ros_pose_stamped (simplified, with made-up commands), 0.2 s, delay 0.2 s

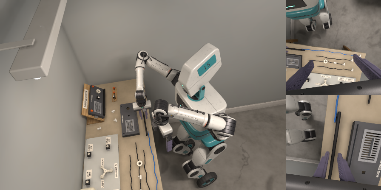R 366 -208 49, 0 0 -100, 96 -27 0, 27. L 393 199 397, 0 0 -100, 0 100 0, 128. Base. Camera 607 711 1384, -18 -64 -75, -92 39 -11
right_pose: {position: {x: 0.3655, y: -0.2078, z: 0.0492}, orientation: {x: 0.798, y: 0.602, z: -0.002, w: 0.001}}
right_gripper: {position: 0.0267}
left_pose: {position: {x: 0.3930, y: 0.1992, z: 0.3971}, orientation: {x: -0.001, y: 1.000, z: -0.001, w: 0.000}}
left_gripper: {position: 0.1280}
base: {forward: 0.0000, left: 0.0000, turn_left: 0.000}

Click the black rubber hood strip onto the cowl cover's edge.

right_pose: {position: {x: 0.3652, y: -0.2076, z: 0.0180}, orientation: {x: 0.798, y: 0.602, z: -0.001, w: 0.001}}
left_pose: {position: {x: 0.3929, y: 0.1995, z: 0.3971}, orientation: {x: -0.001, y: 1.000, z: -0.001, w: 0.000}}
base: {forward: 0.0001, left: 0.0001, turn_left: 0.000}
